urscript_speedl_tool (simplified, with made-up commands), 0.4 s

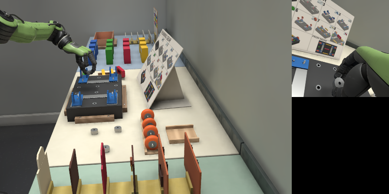R -256 430 1303, 21 98 -4, 91 -21 -36, 18, tips 16 28 124, 24 61 125, 6 63 125, -10 43 56. Base. Camera 566, -1 39 92, 100 3 0

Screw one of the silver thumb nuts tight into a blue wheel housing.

speedl(in_tool([0.092, -0.153, 0.038, 0.42, -0.14, 0.16]), a=5)
rq_move(245)
set_thumb([0.000, 0.000, 0.000])
set_index([0.000, 0.000, 0.000])
set_middle([0.000, 0.000, 0.000])
set_ring([0.000, 0.000, 0.000])
set_base([0.000, 0.000, 0.000])
